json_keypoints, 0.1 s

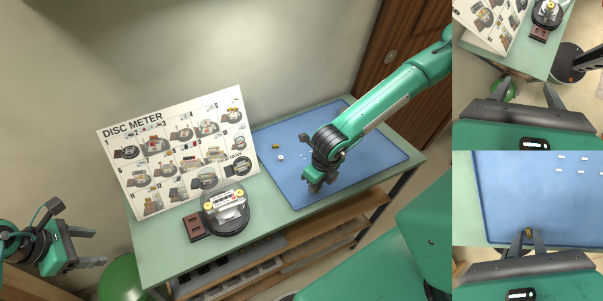R 399 -174 27, 0 -1 -100, 15 -99 1, 22. L 482 434 157, 6 -50 -86, -99 -13 0, 71. Base. Camera 109 242 763, 59 -26 -76, -48 -87 -7
{"right": {"points": [399.0, -173.3, 146.8, 395.9, -153.1, 26.7, 402.4, -195.0, 27.0]}, "left": {"points": [474.4, 494.0, 260.3, 436.7, 428.0, 156.8, 527.0, 439.6, 156.6]}, "base": [0.0, 0.0, 0.000]}

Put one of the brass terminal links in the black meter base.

{"right": {"points": [399.3, -173.7, 147.3, 397.9, -164.4, 27.2, 401.1, -184.5, 27.4]}, "left": {"points": [474.4, 494.1, 260.2, 436.8, 428.1, 156.8, 526.9, 439.7, 156.5]}}
